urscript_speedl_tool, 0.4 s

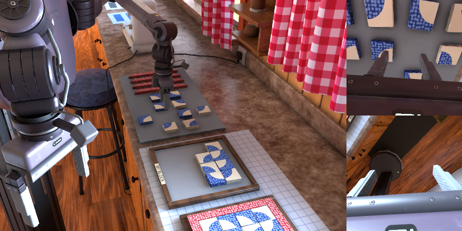R -192 401 418, 0 100 0, -44 0 -90, 110. L -47 697 1219, 0 100 -1, 24 -1 -97, 60. Base. Camera 762, -1 53 85, 100 2 0

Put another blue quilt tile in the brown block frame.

speedl(in_tool([0.000, 0.000, 0.000, 0.00, 0.00, 0.00]), a=5) # right
rq_move(0) # right
speedl(in_tool([-0.021, -0.110, 0.033, 0.03, 0.02, 0.00]), a=5) # left
rq_move(117) # left
set_base([0.000, 0.000, 0.000])
